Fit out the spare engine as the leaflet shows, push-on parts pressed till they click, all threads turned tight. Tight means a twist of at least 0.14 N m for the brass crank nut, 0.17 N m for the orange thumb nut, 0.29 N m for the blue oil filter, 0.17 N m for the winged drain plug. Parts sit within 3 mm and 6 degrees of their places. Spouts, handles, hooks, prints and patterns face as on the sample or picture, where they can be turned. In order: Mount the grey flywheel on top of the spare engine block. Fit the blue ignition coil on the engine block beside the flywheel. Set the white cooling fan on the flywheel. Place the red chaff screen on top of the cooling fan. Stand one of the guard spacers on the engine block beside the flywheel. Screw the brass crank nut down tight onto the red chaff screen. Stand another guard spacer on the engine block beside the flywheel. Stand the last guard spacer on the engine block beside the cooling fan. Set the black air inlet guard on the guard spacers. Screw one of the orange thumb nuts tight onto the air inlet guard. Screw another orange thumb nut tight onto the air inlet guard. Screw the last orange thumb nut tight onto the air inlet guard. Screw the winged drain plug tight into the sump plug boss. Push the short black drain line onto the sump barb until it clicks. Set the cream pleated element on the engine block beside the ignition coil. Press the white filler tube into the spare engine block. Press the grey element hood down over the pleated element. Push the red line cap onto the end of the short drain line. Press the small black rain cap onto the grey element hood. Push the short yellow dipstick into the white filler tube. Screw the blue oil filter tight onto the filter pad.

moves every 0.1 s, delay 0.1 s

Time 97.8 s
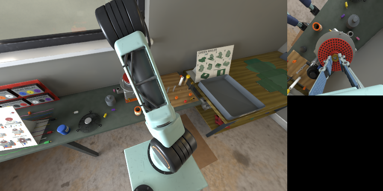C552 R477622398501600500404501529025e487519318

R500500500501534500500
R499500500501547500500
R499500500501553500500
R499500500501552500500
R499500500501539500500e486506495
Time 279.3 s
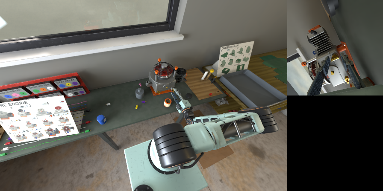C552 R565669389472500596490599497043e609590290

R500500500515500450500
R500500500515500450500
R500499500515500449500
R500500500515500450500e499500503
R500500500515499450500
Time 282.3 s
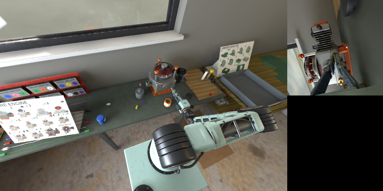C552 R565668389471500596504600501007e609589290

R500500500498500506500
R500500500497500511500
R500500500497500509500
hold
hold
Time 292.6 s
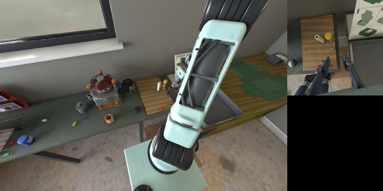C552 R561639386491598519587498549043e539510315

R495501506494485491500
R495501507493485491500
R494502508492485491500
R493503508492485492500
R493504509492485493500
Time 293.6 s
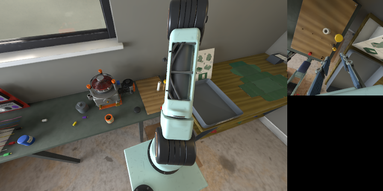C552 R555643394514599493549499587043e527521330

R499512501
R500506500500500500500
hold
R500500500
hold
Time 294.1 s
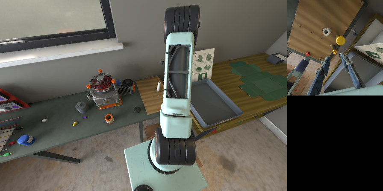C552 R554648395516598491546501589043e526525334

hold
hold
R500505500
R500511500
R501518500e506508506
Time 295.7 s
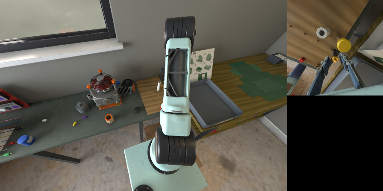C552 R554663395515599492546500589043e528533340

R500500500500500500460
R500500500500500500464
hold
hold
hold
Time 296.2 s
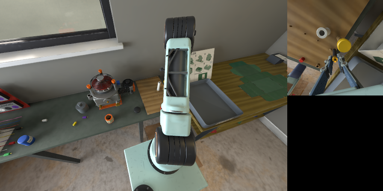C552 R554663395515599492546500589018e528533340

hold
R500494500
R500486499500499499500
R497474498502498496500
R493466496504498493500
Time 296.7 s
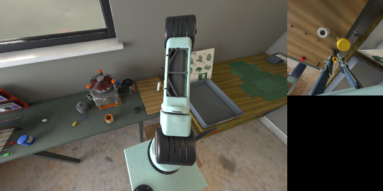C552 R554661394515599492545500589018e527531338

R489466493505496489500
R485470490506494485500
R480472487506493483500
R476472483505493483500e455482468
R471472479503492483500
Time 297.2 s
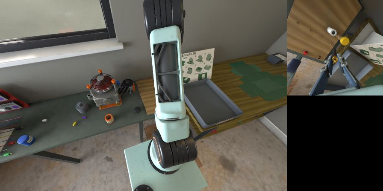C552 R548644390536593505535482592018e509517325

R468473476501491483500
R464474473499490484500
R462476471497490484500
R461479469495490485500
R459482469494490486500
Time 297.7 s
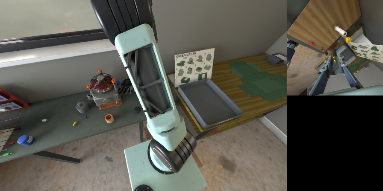C552 R530629377560578516510473596018e488510306

R459484468494489487500
R458486468493488488500
R457488467492488489500
R457490468491488489500
R459492470491487489500
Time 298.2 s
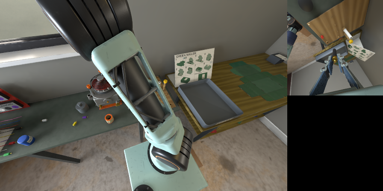C552 R507620359573565523483484597018e480508291

R460494470491487490500e489503488
R461496471491486491500
R462498473491486491500
R464500475491486491500
R465501476491486491500
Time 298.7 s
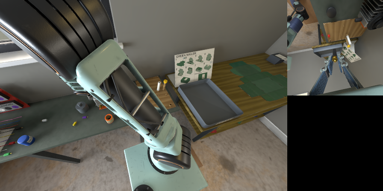C552 R486617343576555534457504590018e473510283

R466502477492485492500
R468503478492485492500
R470504480493485492500
R472505482494486492500
R483504489496491495500
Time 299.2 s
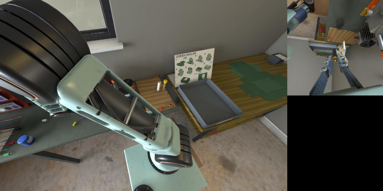C552 R468618331573549547436525573018e466514276

hold
R501500500
hold
R498500499500499500500
R488503494498493497500
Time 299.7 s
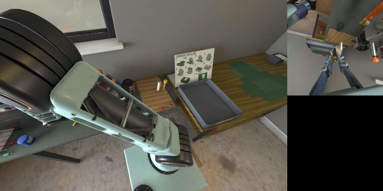C552 R463619328571547552432531566018e464516274

R478506487495487494500
R474509484495483492500
R475509486496483492500
R477510487496483493500
R477511488497483493500
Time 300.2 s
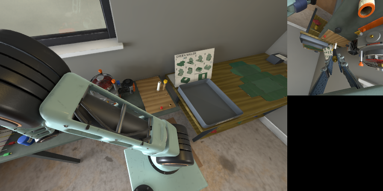C552 R453622323563544564423542547018e459519270

R479513490498483493500
R480514491498483493500
R481514492499482494500
R482514492500482494500
R483516493501482494500
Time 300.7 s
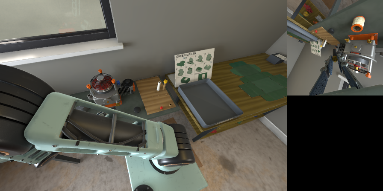C552 R441630317542539582418555516018e453526261

R484517495502482494500
R485518497503482495500
R486518497504482496500
R488519499505483496500
R489521500506483496500
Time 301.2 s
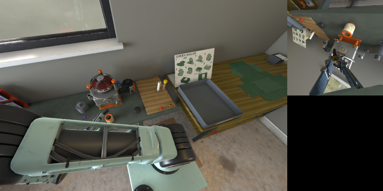C552 R433639314519532593422563494018e448533254

R489522501507483497500
R491522501508483498500
R492524503509483499500
R494525505510484499500
R495525506511485501500
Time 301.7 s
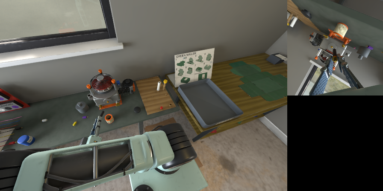C552 R428651315490518598430568480018e441551243

R496526507512486502500
R498526507513487503500
R498525509512488503500
R497520514509491502500
R495514518506494501500
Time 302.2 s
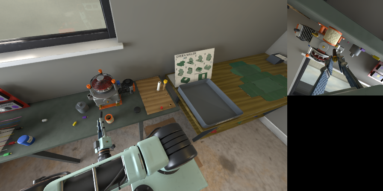C552 R426665320466494594433571479018e437584233

R496507517503497501500
R497502511
R499500505500500500500
R499500502
hold
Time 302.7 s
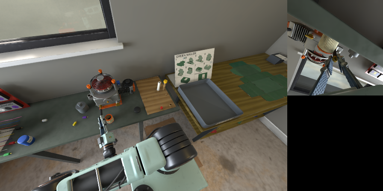C552 R424669327460488591433571480018e437595235

hold
hold
R500500502
R499500504
R498500506
R498499506
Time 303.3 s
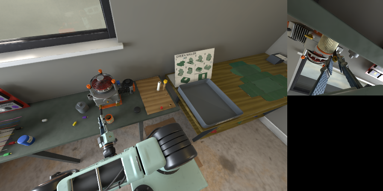C552 R424669328460488591433571480018e437595236

R498499506
R498500505
R498500505500499500500
R499500505
R499500505
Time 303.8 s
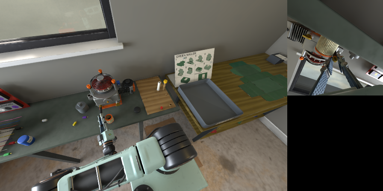C552 R423669331460488591433571479018e436595238

R499500504
hold
hold
hold
R499499503
R498499505
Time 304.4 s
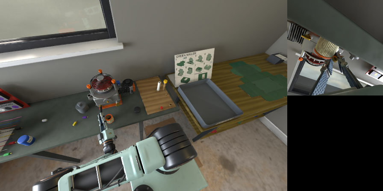C552 R422669332460489591433571479018e436596239

R498499507
R497500509
R496499511
R496499514
R495499516
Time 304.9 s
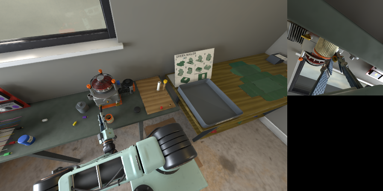C552 R422669333460488591433571479018e436596240

R494499517
R493499519
R499501502
R499500502
hold
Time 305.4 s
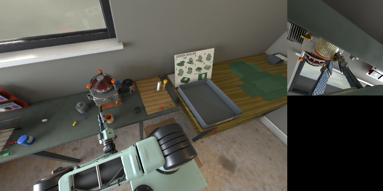C552 R422669332460488591433571479018e436596238

hold
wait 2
R499499502
R500499500
hold
hold
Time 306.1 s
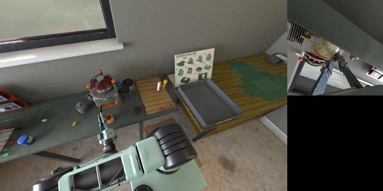C552 R422669332460488591433571479018e436596239

R500499500500500500515
hold
hold
hold
hold
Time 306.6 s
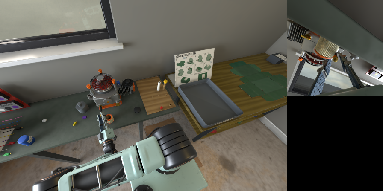C552 R422668332460488591433571479033e436596239

hold
hold
R502500493
R504500486499501499500
R506498477496501498500
R506496472492502496500
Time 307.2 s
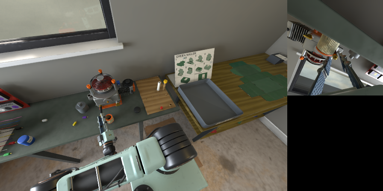C552 R424668326460492591434572478033e437592236

R503492481489503493500
R499491494486504491540
R498491500483505491500
R498491501483505492500
R499491500483505492500
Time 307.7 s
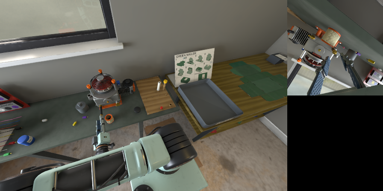C552 R424664321467519592442573464048e437569238

R499491500483505492500
R500491500483505492500
R501492501483505492500
R501492501483505493500
R502493500483505493500
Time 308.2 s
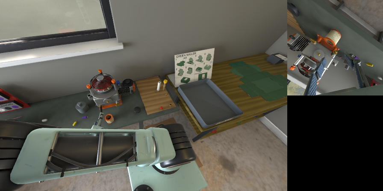C552 R424659321480552583448566446073e445539253

R503493500482505494500
R504494501482505494500
R505494501482504494500
R505494501482504495500
R506495503482504495500
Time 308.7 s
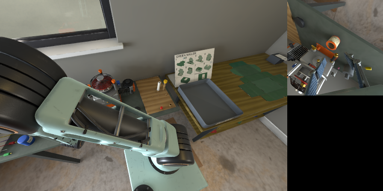C552 R426656321494578562449551431073e458520269

R506496503481504495500
R507497504481503496500
R508498506481501497500
R510499509480500498500
R510500511480499499500
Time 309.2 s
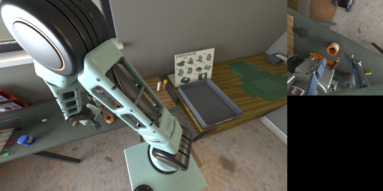C552 R430654324502596528448525418073e474512293

R510501513480497500500
R509504515482495500500
R506509514486495501500
R504516510491496501500
R502516505496498501500
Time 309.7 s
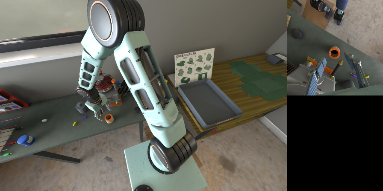C552 R433656330500600502454502411073e485516313

R501513501
R501507500500500500500
hold
hold
hold
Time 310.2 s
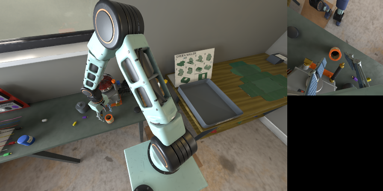C552 R434661331500600499454499411073e485520318

R500506500
R500512501
R499519501
R499522500
R500519500501500500500
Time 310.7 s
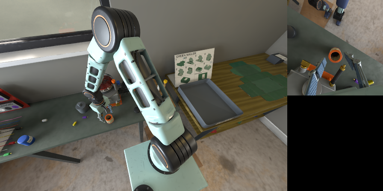C552 R434667331500600499454499411073e482523320

R500512500
R500506499
hold
hold
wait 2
R500500500500500500477
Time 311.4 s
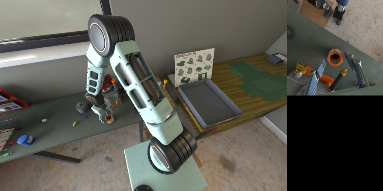C552 R434671331500600500454500411073e479526320

hold
hold
hold
hold
hold
